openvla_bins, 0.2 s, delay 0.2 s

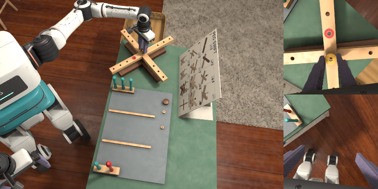R -391 286 795, -2 47 88, -78 55 -31, 128. L 7 -260 1322, -2 47 88, -62 -69 36, 29. Base. Camera 1172, 2 -47 -88

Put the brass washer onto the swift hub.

128 128 128 128 128 128 255 129 130 133 128 128 128 0 128 128 128
